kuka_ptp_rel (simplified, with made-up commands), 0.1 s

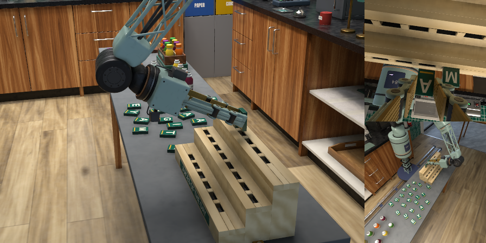R joints 11 66 73 -10 103 -7, 660 -185 192, -90 0 -44, 0 -100 0, 35. Torso joints 226. Camera 1034 858 642, -20 -90 -39, -97 23 -2

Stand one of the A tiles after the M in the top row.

PTP_REL {A1 0.00, A2 0.15, A3 -0.06, A4 0.00, A5 -0.08, A6 0.02}
GRIP(0.3)
